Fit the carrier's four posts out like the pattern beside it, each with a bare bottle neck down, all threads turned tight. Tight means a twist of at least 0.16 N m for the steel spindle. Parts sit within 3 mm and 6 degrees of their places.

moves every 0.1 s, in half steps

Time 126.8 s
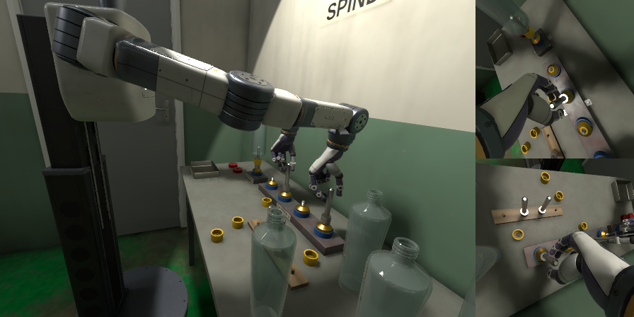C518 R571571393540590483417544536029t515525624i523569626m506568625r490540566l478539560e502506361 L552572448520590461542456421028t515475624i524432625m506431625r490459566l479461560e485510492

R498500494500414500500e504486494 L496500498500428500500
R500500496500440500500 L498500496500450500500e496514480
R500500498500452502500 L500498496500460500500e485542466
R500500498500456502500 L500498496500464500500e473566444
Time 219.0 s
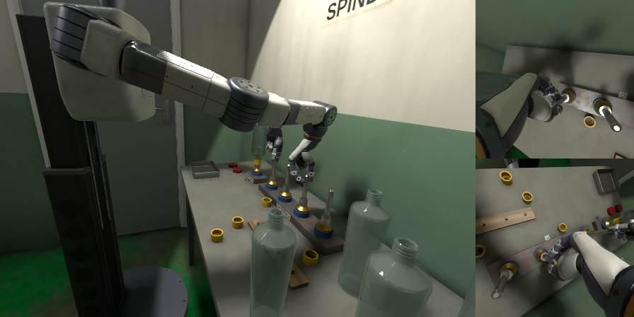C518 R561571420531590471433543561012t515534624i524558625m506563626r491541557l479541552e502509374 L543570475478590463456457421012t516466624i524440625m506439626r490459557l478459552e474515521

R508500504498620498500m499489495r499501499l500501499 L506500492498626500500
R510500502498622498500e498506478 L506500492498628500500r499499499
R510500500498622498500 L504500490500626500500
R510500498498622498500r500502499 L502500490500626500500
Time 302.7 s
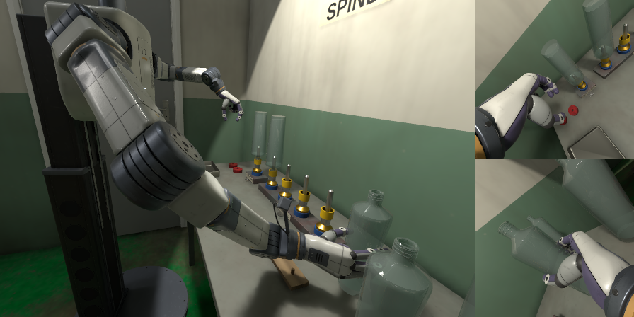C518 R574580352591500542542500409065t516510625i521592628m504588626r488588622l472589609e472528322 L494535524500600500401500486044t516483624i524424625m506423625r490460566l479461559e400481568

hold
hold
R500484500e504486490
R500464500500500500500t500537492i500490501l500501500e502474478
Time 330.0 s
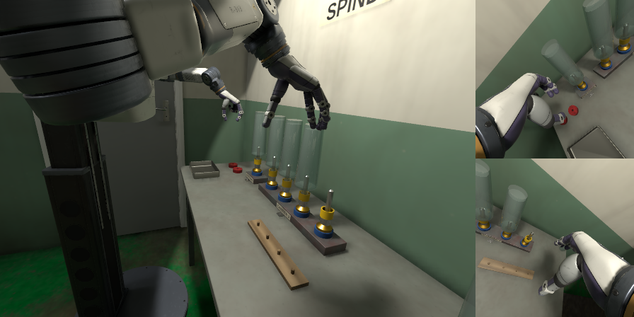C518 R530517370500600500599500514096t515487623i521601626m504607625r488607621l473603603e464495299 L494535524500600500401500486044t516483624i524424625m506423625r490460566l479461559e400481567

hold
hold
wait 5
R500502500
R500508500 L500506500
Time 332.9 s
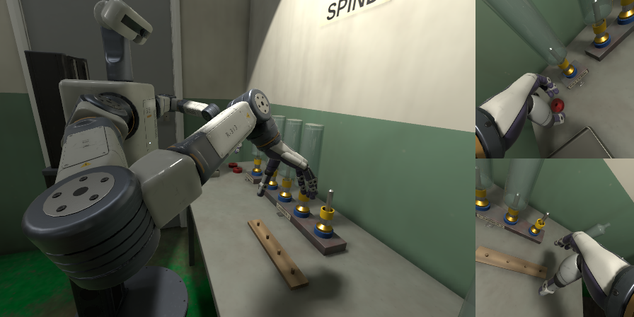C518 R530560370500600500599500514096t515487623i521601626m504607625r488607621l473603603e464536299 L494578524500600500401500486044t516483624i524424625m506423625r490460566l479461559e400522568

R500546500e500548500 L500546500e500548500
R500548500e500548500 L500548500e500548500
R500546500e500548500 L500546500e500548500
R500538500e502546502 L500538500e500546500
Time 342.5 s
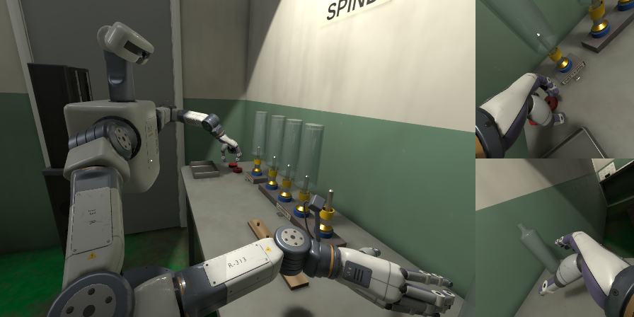C518 R583578329592522532536482409096t515487623i521601626m504607625r488607621l473603603e454580306 L494590524500600500401500486044t516483624i524424625m506423625r490460566l479461559e400536568

R539512471524524480500e528590593
R530508479520520484500e526570586
R530506483518518486500e531556583
R542506485516516488500e542546593
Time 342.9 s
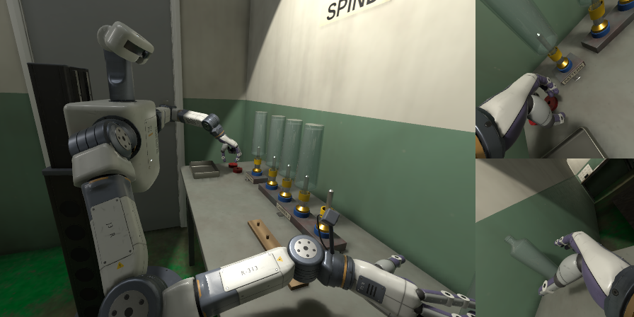C518 R590580324597507522522493403096t515487623i521601626m504607625r488607621l473603603e459595322 L494590524500600500401500486044t516483624i524424625m506423625r490460566l479461559e400536567

R558506487514514488500e560534605
R576506495510510490500e576516615
R584504502508508494500e584494612
R578502507e580478593
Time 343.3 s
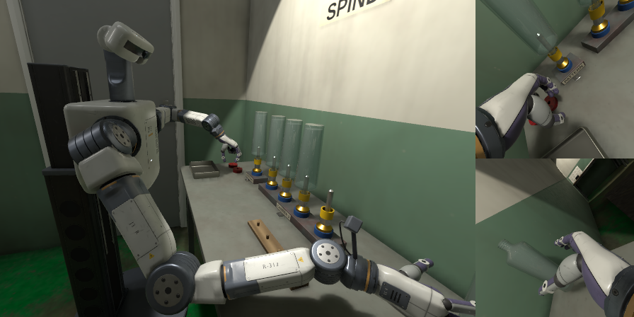C518 R601580322599500516516498401096t515487623i521601626m504607625r488607621l473603603e472598342 L494590524500600500401500486044t516483624i524424625m506423625r490460566l479461559e400536568

R562500507e563472569
R536500505e537480541
hold
R502498500
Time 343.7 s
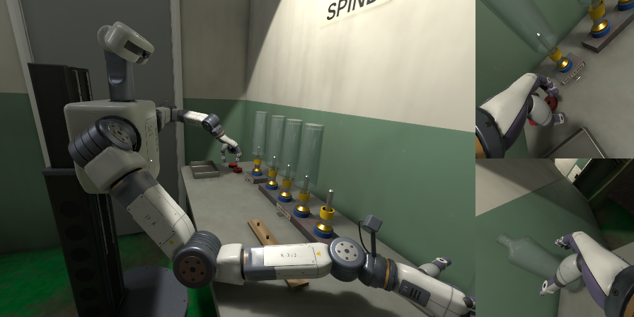C518 R611581324599500514514500401096t515487623i521601626m504607625r488607621l473603603e480594352 L494590524500600500401500486044t516483624i524424625m506423625r490460566l479461559e400536567

hold
hold
hold
hold
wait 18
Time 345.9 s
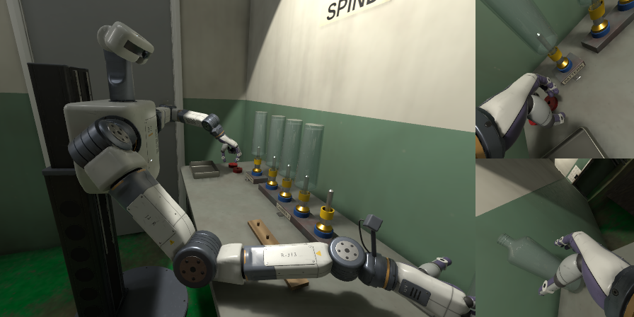C518 R611580324599500514514500401096t515487623i521601626m504607625r488607621l473603603e480594352 L494590524500600500401500486044t516483624i524424625m506423625r490460566l479461559e400536568

Re505504528
Re509506552
Re513504568
Re515498566
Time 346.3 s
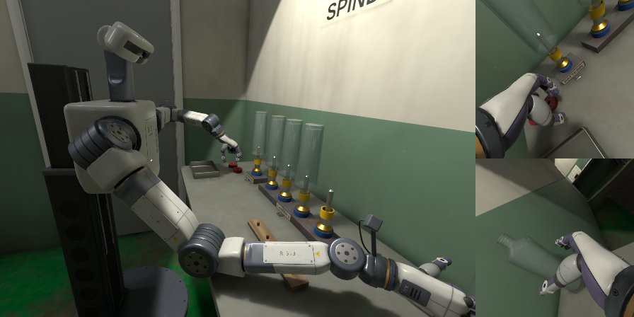C518 R611580324599500514514500401096t515487623i521601626m504607625r488607621l473603603e481595359 L494590524500600500401500486044t516483624i524424625m506423625r490460566l479461559e400536568

Re517492562
Re517488558
Re517486552
Re515484546
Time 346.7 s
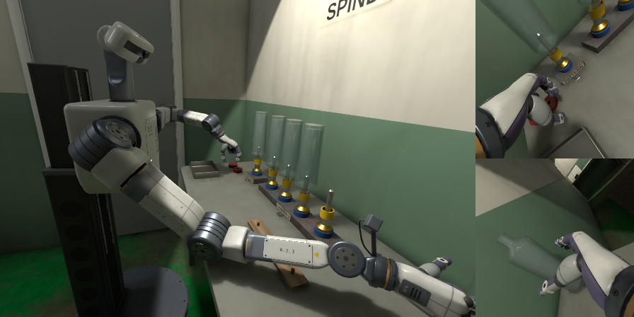C518 R611581324599500514514500401096t515487623i521601626m504607625r488607621l473603603e484593370 L494590524500600500401500486044t516483624i524424625m506423625r490460566l479461559e400536567

Re513484538
Re513484532
Re511486528
Re510488522
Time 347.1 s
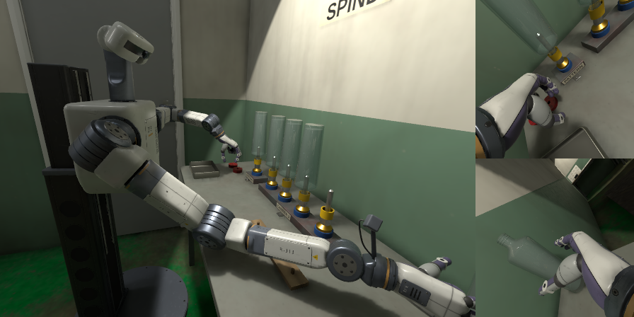C518 R611581324599500514514500401096t515487623i521601626m504607625r488607621l473603603e486591376 L494590524500600500401500486044t516483624i524424625m506423625r490460566l479461559e400536567

Re508488518
hold
Re508490514
R512500500t500510502i500498500m500495500r500495500l500496502
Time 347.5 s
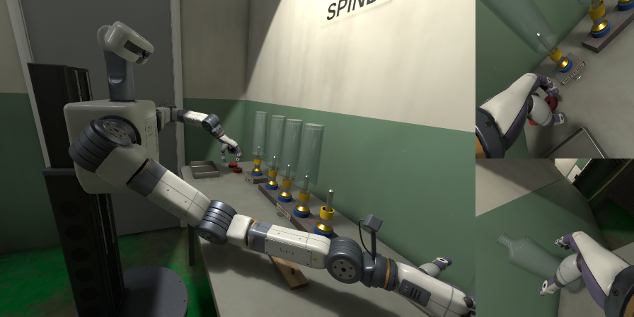C518 R611581324599500514514500401096t515487623i521601626m504607625r488607621l473603603e488589379 L494590524500600500401500486044t516483624i524424625m506423625r490460566l479461559e400536568

R532500503i500498500
R548498505t500509501m500494500r500495500l499495502
R554500505t500505500m500494500r500495500l499495502
R546500507t500503500i500504498m500494500r500495500l499495502
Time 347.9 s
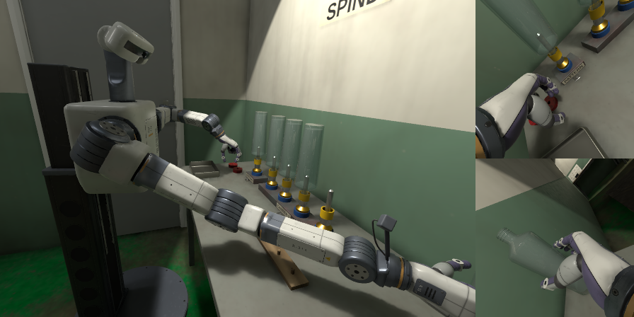C518 R620581324599500514514500401083t515499624i521595627m504599625r488600621l473592608e495579379 L494590524500600500401500486044t516483624i524424625m506423625r490460566l479461559e400536568

R534498507t500504500i500508498m500495500r500495500l500494502
R518498504t500505500i500509498m500495500r500495500l500495501
Rm500495500r500495500l499497500
R502500500t500504500m500495500r500494500l499504499
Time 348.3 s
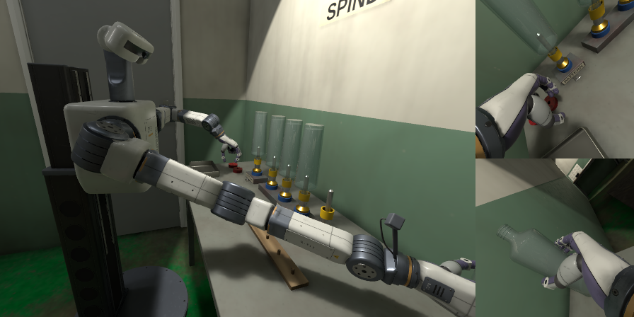C518 R623580325599500514514500401079t515503624i521602626m504593625r488593621l473584611e499572376 L494590524500600500401500486044t516483624i524424625m506423625r490460566l479461559e400536568

Rt500504500m500495500r500495500
Rt500499500m500495500r500495500
Rm500495500r500495500
Rm500495500r500495500
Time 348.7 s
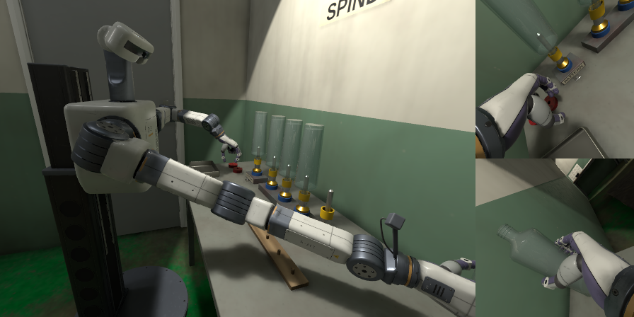C518 R623580325599500514514500401077t515503624i521602625m504587625r488587621l472590609e499572376 L494590524500600500401500486044t516483624i524424625m506423625r490460566l479461559e400536568

Rm500495500r500495500
Rm500499500r500495500
Rt500514500i500495501m500497499r500505500l500501500
Rt501530498i500487503m500494499
Rt502542493i500481503m500490498r500505500
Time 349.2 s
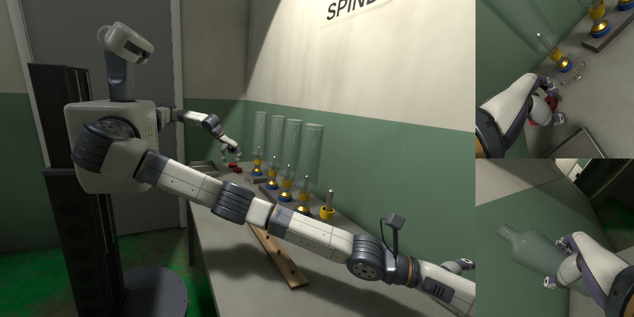C518 R623580325599500514514500401069t515507625i521595627m504587625r488588622l472590609e499572376 L494590524500600500401500486044t516483624i524424625m506423625r490460566l479461559e400536568

Rt502536494i500486502m500486498
Rt502536493i500485501m500482497r500494500l500499500
hold
hold
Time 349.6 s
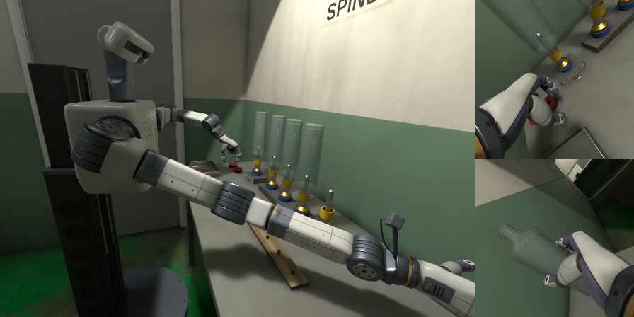C518 R623580325599500514514500401066t515508625i521592628m504586625r488587622l473587610e499572376 L494590524500600500401500486044t516483624i524424625m506423625r490460566l479461559e400536568

R500502500t503538492r500499500
Ri500488501m501485497r500501500
hold
Rr500499500
Rr500496500
R500498500
R500482500r500499500
